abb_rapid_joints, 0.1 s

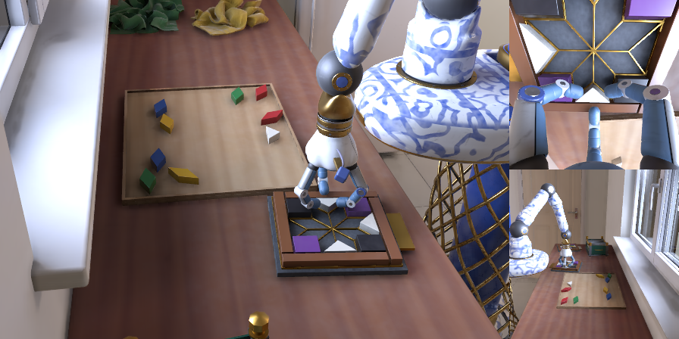R joints -54 40 -20 130 51 17 25, 335 202 27, 0 1 -100, 81 -59 -1, 36, tips 0 -26 132, 23 13 133, -22 13 132. Torso joints 567. Base. Camera 640 1050 667, -17 -82 -54, -98 18 3
MoveAbsJ [-53.6,40.4,-19.7,129.8,50.6,17.3,25.2], vmax, fine, tool0;
g_MoveTo 36.4;
Set_thumb [0.0,-26.2,132.4];
Set_index [23.2,12.9,133.1];
Set_middle [-22.2,13.1,132.3];
Set_torso [566.8];
Set_base [0.0,0.0,0.0];

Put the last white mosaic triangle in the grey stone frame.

MoveAbsJ [-54.0,39.7,-20.4,130.2,50.1,17.8,25.5], vmax, fine, tool0;
Set_thumb [0.0,-26.6,132.3];
Set_index [23.5,12.8,133.1];
Set_middle [-22.6,13.5,132.5];
Set_base [0.1,0.0,0.0];
